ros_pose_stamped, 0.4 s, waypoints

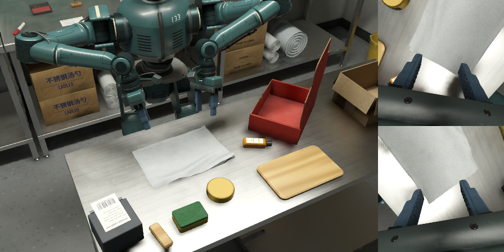R 451 -124 152, 31 22 -92, 95 -13 29, 60. L 439 86 150, 36 -8 -93, -84 -47 -28, 60. Base. Camera 1450 -253 994, -73 20 -65, 26 96 0
right_pose: {position: {x: 0.4509, y: -0.1241, z: 0.1521}, orientation: {x: 0.724, y: 0.661, z: 0.196, w: 0.023}}
right_gripper: {position: 0.0597}
left_pose: {position: {x: 0.4394, y: 0.0859, z: 0.1498}, orientation: {x: -0.839, y: 0.511, z: -0.176, w: 0.058}}
left_gripper: {position: 0.0603}
base: {forward: 0.0000, left: 0.0000, turn_left: 0.000}

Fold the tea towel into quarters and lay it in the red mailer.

right_pose: {position: {x: 0.4315, y: -0.0829, z: 0.1215}, orientation: {x: 0.878, y: 0.437, z: 0.194, w: 0.007}}
left_pose: {position: {x: 0.4942, y: 0.0532, z: 0.1186}, orientation: {x: -0.952, y: 0.256, z: -0.162, w: 0.041}}
